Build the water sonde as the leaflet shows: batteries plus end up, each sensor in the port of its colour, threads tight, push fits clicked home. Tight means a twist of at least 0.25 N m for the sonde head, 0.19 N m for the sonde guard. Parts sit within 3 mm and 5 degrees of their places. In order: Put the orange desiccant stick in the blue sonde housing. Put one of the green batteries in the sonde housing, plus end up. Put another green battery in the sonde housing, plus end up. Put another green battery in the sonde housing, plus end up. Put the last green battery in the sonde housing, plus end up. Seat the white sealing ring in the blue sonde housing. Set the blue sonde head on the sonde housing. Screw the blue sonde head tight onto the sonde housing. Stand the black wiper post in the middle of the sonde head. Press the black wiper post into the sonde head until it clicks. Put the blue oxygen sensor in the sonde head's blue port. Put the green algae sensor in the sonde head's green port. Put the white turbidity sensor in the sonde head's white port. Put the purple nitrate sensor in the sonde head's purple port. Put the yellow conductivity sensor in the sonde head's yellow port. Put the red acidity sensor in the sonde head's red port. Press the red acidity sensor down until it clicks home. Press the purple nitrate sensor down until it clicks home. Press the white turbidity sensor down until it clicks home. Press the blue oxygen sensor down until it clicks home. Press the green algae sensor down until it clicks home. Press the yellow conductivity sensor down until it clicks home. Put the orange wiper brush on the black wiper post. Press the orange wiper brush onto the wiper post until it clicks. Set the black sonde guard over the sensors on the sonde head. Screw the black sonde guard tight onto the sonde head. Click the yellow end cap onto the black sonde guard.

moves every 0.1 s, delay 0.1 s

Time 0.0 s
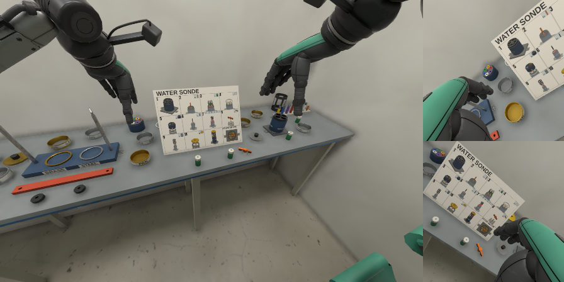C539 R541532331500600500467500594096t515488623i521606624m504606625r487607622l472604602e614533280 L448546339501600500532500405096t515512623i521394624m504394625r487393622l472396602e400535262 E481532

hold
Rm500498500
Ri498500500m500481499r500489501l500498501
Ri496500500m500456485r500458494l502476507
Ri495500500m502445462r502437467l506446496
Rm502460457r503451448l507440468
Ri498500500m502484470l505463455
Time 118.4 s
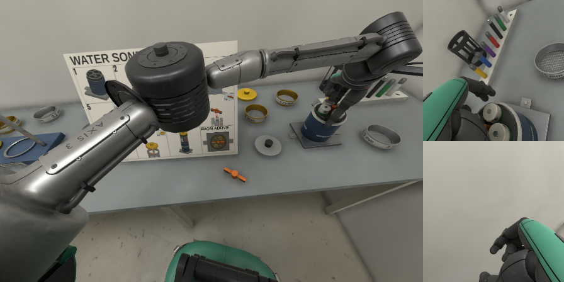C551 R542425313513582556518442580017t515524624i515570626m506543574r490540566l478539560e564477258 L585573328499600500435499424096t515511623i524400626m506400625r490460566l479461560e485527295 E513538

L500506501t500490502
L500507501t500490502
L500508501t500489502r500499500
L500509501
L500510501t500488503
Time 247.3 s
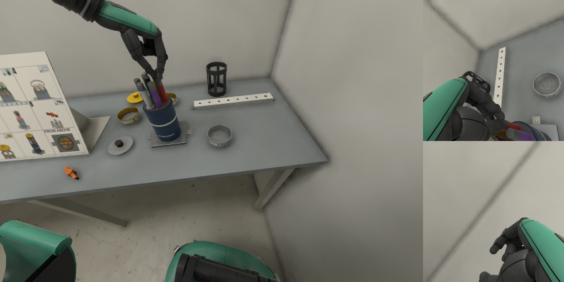C551 R542425313513582556519442580017t515524624i515570626m506543574r490540566l478539560e564478258 L464540336500600501417500444000t515458624i523449625m506451624r490459561l478460556e383524274 E513538

L492491482i499504499
L490497479t500492497i499504498m499504498
L494503487t500491497i499505498l501500499
L499507497t501490496i499505498m499505498r499500499
L500511501t501489496i498506498
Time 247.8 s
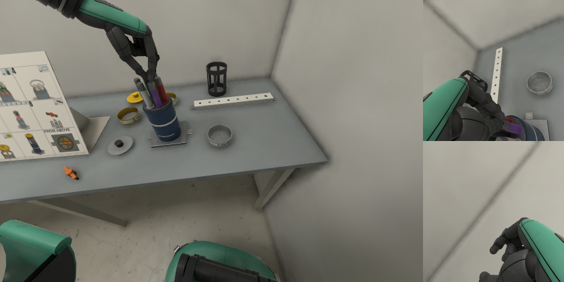C551 R542425313513582556518442579017t515524624i515570626m506543574r490540566l478539560e564478258 L461539330500600500417500444000t515456624i524449625m506450625r490459561l479460555e380525270 E513538

L500512502t501488495m500506497r500499498l500500499
L500515500t501487495i498507497
L500517500t502486495i498508497m500506497l500499499
Lt502486494m499507496r500500499l500499499
Lt502485493i498509496r499500498l500499499
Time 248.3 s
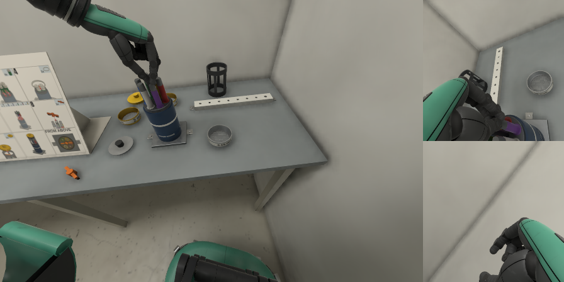C551 R542425313513581557518442579017t515524624i515570626m506543574r490540566l478539560e564478259 L461541331500600502418501443000t515455623i524449626m506450624r490458559l478459554e380526270 E513538

Lt502484493l500500499
Lt502483493i497509496m500508496r500499499l500500499
L500508503t503482492r500499499l500500499
L500496503i497509496r500499499
L498491503499504500500r500499499l500499499
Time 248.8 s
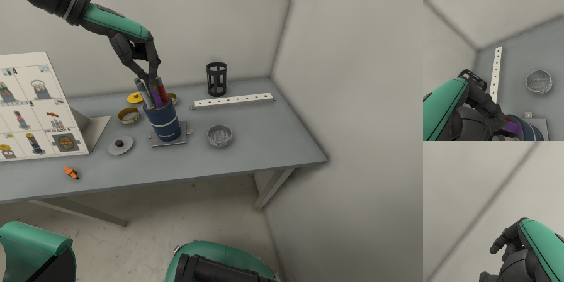C551 R542425313513582556518442579017t515524624i515570626m506543574r490540566l478539560e564478259 L461540330500600500417500444000t515455623i523450625m505451624r490457557l478459552e380525270 E513538

L494491501500510499500m500508496
L491495498500514499500r500500499
L489498497500515500500
L489500498500515500500
L489501500500516500500
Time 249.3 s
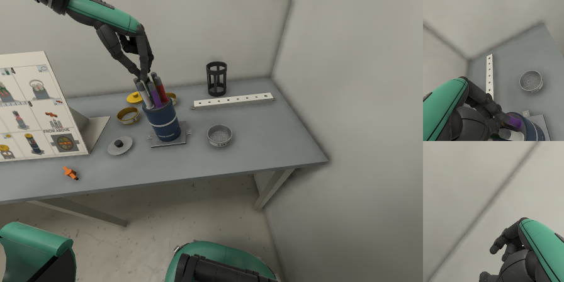C551 R542425313513582556518442579017t515524624i515570626m506543574r490540566l478539560e564477258 L457538330500600500407500463000t515454623i524450625m505451624r490457556l478458551e380525270 E513538

L492502500500512500500
L497504500t502486495i497507497m500506497r500499499l500500499
L499507499t500495498i499503499m500502499r500499498l500499498
L500510499t499500500i499501500m500499500r500500499l501500499
L500511500t500499499i500501500r500501502l501501502
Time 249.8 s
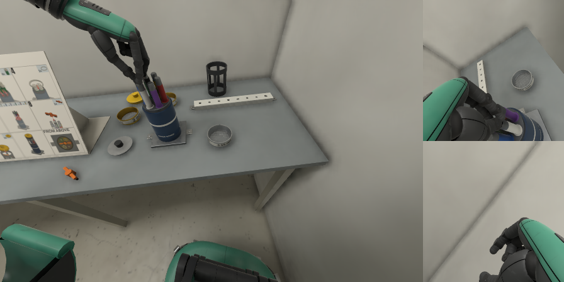C551 R542425313513582556518442580017t515524624i515570626m506543574r490540566l478539560e564478258 L454540329500600500404500473000t515455623i524449626m505450625r490456554l478457550e379526269 E513538

L500514501t500495498i499504499m500502499r500502504l501502504
L500516501t501487495i498508497m500507497
Lt502482492i496511495m499509496r500500501l501500501
Lm500510495r500499499l500499499
Lr500499498l500499498
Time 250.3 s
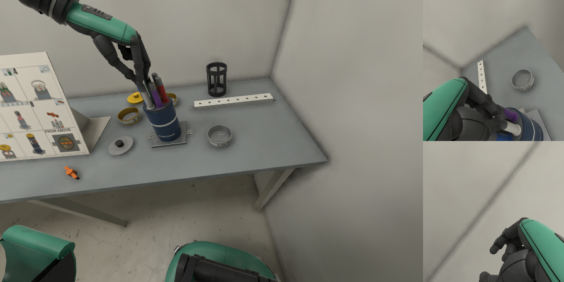C551 R542425313513582556518442579017t515524624i515570626m506543574r490540566l478539560e564478259 L454541330501600501404501473000t514454622i524450625m505451624r490458558l478459553e379527269 E513538

Lt503483493
L501507502m498508496
L502495501e501495504
L501491502499496500500e501494501
L499491504500489500500
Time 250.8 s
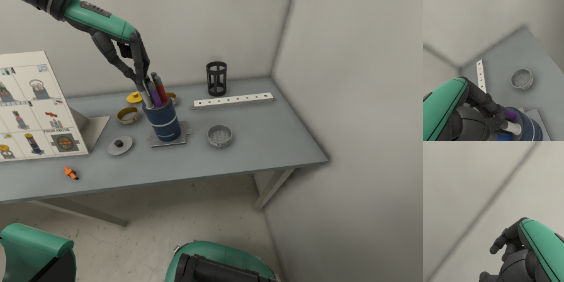C551 R542425313513582556518442580017t515524624i515570626m506543574r490540566l478539560e564478258 L454539330500600500404500473000t516453623i524449626m506451624r490457556l478458551e380526269 E513538

L496496504500484500500
L496498504500482500500
L496500505500482500500
L497500506500482500500
L497500506500482500500
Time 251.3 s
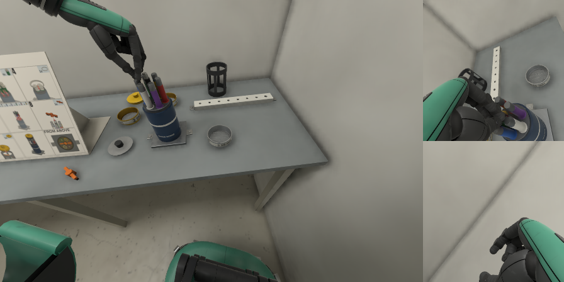C551 R542425313513582556518442580017t515524624i515570626m506543574r490540566l478539560e564478258 L453538332500600500415500447000t516453623i524449626m506451624r490457556l478458551e379525267 E513538

L497500505501482500500t501488495i498509496m499506497r499499498l500499498
L496500505501482500500t500497498i499504498m499502499
L496500505500482500500t499502500i500501500m500499501r500499499l500500499
L497502504500487500500r500501502l501501502
L499505502500494501500r500501504l501502503
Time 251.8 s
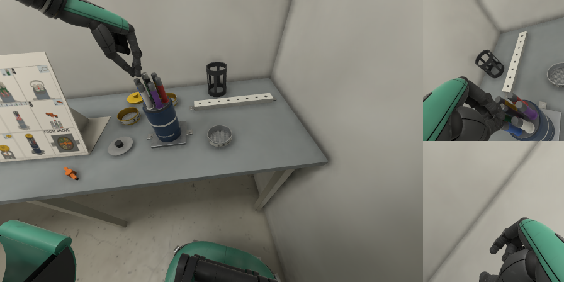C551 R542425313513582556518442580017t515524624i515570626m506543574r490540566l478539560e564478258 L451538335500600500436500423000t515455623i525448626m505450625r490456555l478458550e378526266 E513538

L499508500r500502504l501502503
L500510499m499500500l501501503
L500511499t499500499r500501502
L500513499t500496498i499504498m500501499
L500515501499500500500t501488495i498507497m500505498
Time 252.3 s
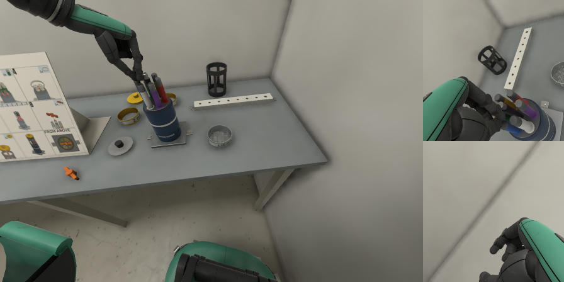C551 R542425313513582556518442579017t515524624i515570626m506543574r490540566l478539560e564478258 L451541335500600501438501421000t515456622i525449626m505451624r490459560l479460554e377526265 E513538

Lt502483493i497510496m500507497r500499498l500500499
Ll500499498
Lr500499497
L500513502t502484494i496508496m501507497l500499498
L500506502r500499498
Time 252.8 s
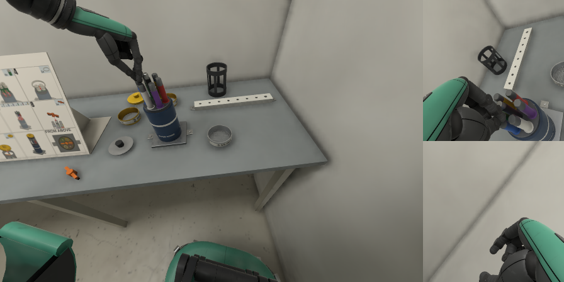C551 R542425313513582556519442579017t515524624i515570626m506543574r490540566l478539560e564478259 L451541336500600501438501421000t515453622i525451625m505452623r490458557l478459552e377526265 E513538

L500495502
L502490505499504500500i497510496l500500499
L504491507500509500500t502485493
L505496507500513500500t502486494
L505499508500515500500t501487494i496509496m500507496
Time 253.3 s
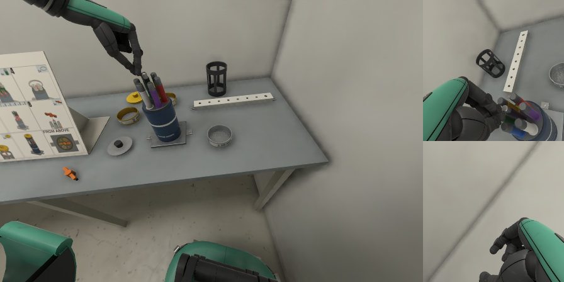C551 R542425313513582556518442580017t515524624i515570626m506543574r490540566l478539560e564478258 L451538337500600500432500426000t516452622i525450625m506452624r490457556l478458551e378525267 E513538

L505500510500515500500t501488495i497507497
L506501511500514500500t501489495m499506497l501500501e505496511
L504502508500510500500t500490496m498505497r500500501
L502503503t500492497i497507497m499504498r500500499l501500500
L500507500t500499499i498504499m500501500r499499498l500499498
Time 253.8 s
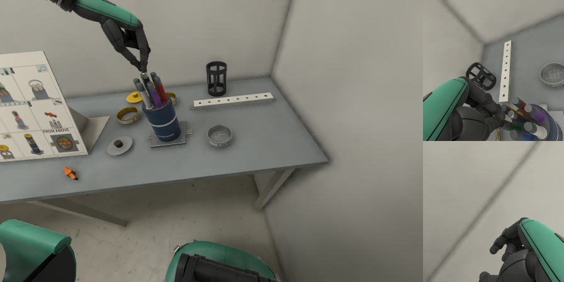C551 R542425313513582556519442580017t515524624i515570626m506543574r490540566l478539560e564477257 L454538341500600500418499443000t516452622i525449626m505452624r490457557l478458552e381524272 E513538

L499510499t500503500i499501500m500499501r500500499l500500499
L500511499m499499501r500501502l500501502
L500513500500501500500t500497498i499505498m500500499r500502504l501502504
L500514500t501489496i498509497m500504498
L499514500t502483493i497511495m500507496r500500501l501500500
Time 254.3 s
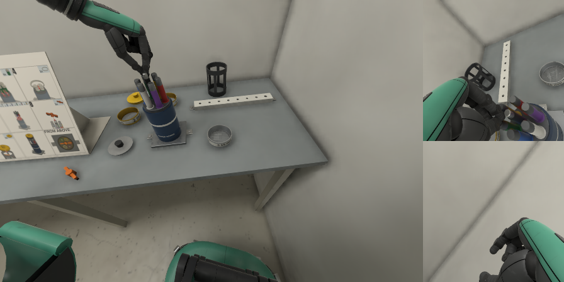C551 R542425313513582556518442579017t515524624i515570626m506543574r490540566l478539560e564478258 L454541341500600501417501444000t516453622i525449626m505452624r490458558l478460553e381525272 E513538

Lr500499498
Ll500499498
Li496509496r500499498
L501506502l500499499
L501495502
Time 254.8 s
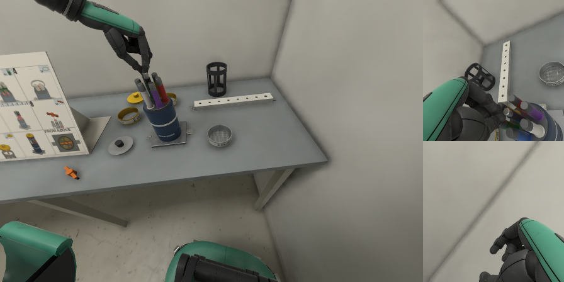C551 R542425313513582556519442579017t515524624i515570626m506543574r490540566l478539560e564478259 L454541341501600501417501444000t515451621i525450625m505452623r490457557l478459552e381525272 E513538

L509490503
L520490502r500500499
L522497500
L512503500
L503508500
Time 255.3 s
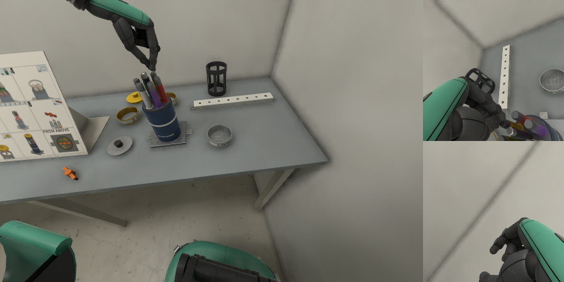C551 R542425313513582556518442580017t515524624i515570626m506543574r490540566l478539560e564477258 L460538341500600500417500444000t515451622i525450625m505452624r490457556l478458551e384524276 E513538

L499510500
L499511500
L499513500t502486494
L500514500
L499514501
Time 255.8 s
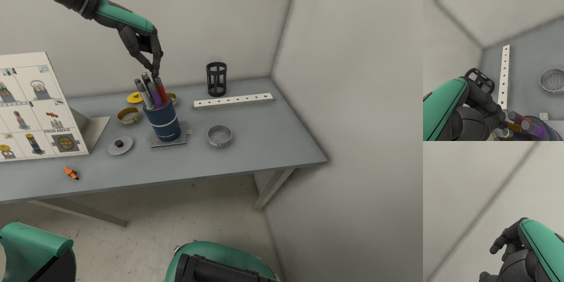C551 R542425313513582556519442579017t515524624i515570626m506543574r490540566l478539560e564478259 L460541342501600501417501444000t515450622i525450625m505452623r490457556l478458551e383525276 E513538

hold
hold
L499511501
L499500501
L497487500498499501500
L485478492499497500500
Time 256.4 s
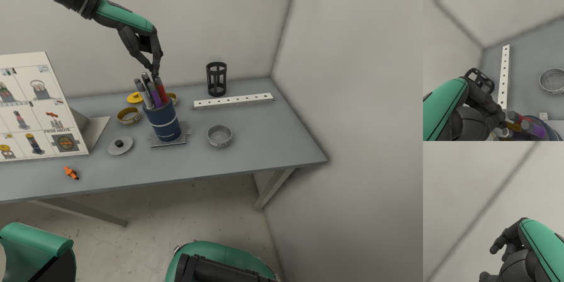C551 R542425313513582556519442580017t515524624i515570626m506543574r490540566l478539560e564478258 L460540341500600501417500444000t515450622i525450625m505452624r490457556l478458551e383525276 E513538

L470476482500495500500
L459489474501494500500t501495497i498504498m501501498r500501502l500501501
L455503473500493500500t500511501i500493500m501490501r500501504l501503503
L455514474499493500500t500522503i500483501m501481502r500502508l501502507
L456519475499493500500t499523503i500484500m501482502
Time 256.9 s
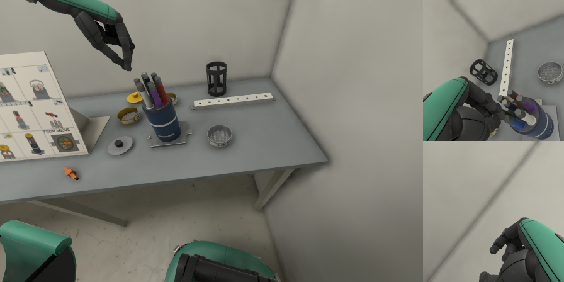C551 R542425313513582556518442579017t515524624i515570626m506543574r490540566l478539560e564478258 L445534333500600501422501437000t516451621i525447626m505450623r490458558l478460552e377526264 E513538

L458522474500494500500i499490500l500500504e486513449
L458523474500494501500r500500502e491516449
L459524475500494500500r500500502l500500501
L459526476499493500500l500500501
L460527477499494500500
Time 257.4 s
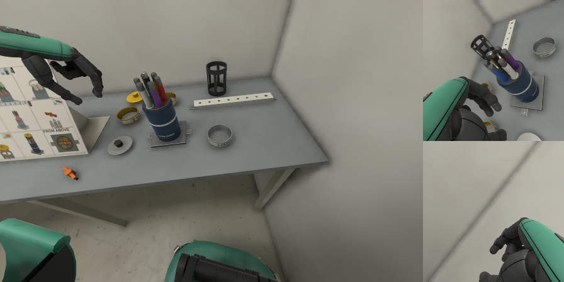C551 R542425313513582556518442580017t515524624i515570626m506543574r490540566l478539560e564477258 L424545320500600501430501428027t515474624i524432626m506432625r490460565l479461559e371533237 E513538

L461529476499494501500
L461531477499494501500e509513457
L462532477500494500500e512514460
L464534479500495500500e513514462
L466535480500495500500
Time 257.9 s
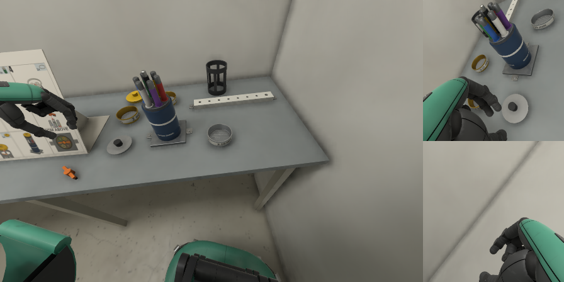C551 R542424313513582556518442580017t515524624i515570626m506543574r490540566l478539560e564477257 L403559308500600500438500421027t515474624i524432626m506432625r490459566l478461560e374538213 E513538

L469538481499495501500
L473539484500495501500
L482535489
L490528494500498500500e506507491
L496516497
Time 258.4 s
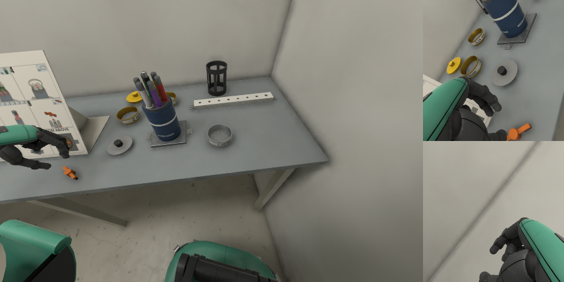C551 R542425313513582556518442580017t515524624i515570626m506543574r490540566l478539560e564477257 L389579300500600500445500417027t515474624i524432626m506432625r490459566l478461560e380542199 E513538

hold
hold
hold
L499508497
L498516494500499500500
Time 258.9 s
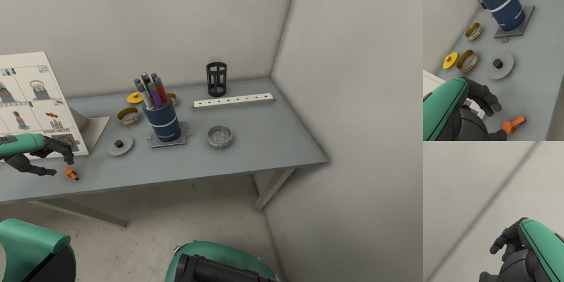C551 R542425313513582556518442580017t515524624i515570626m506543574r490540566l478539560e564478258 L388584300500600500446500416027t515474624i524432626m506432625r490459566l478461560e381545198 E513538

L498520495
L499517498
L500511500
hold
hold
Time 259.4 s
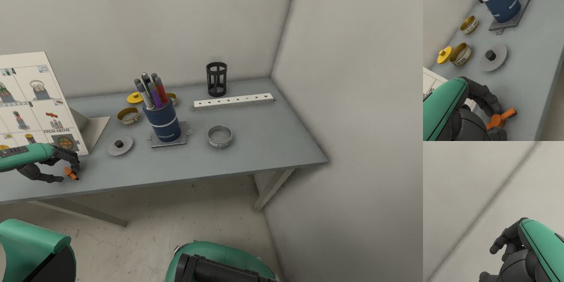C551 R542425313513582556518442580017t515524624i515570626m506543574r490540566l478539560e564478258 L387591298500600500446500416027t515474624i524432626m506432625r490459566l478461560e382545196 E513538

Lt500497500i500504500m500503500
Lt500495500i500506500m500505500
Li500506500m500505500
Lt500496500i500506500m500505500
Lt500496500i500506500m500505500
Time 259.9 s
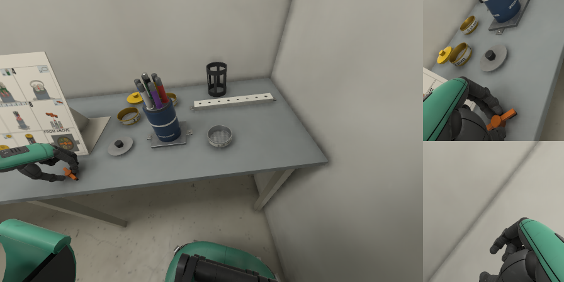C551 R542425313513582556518442580017t515524624i515570626m506543574r490540566l478539560e564478258 L387591298500600500446500416017t515470624i524438626m506437625r490459566l478461560e382545196 E513538

Lt500496500i500506500m500505500
Lt500501500i500507500m500500499
Lt500496499i499503499m500502499
Lt501489497i499504498m500504498r500500498l501500498
Lt502485495i498504497m500506498r500500497
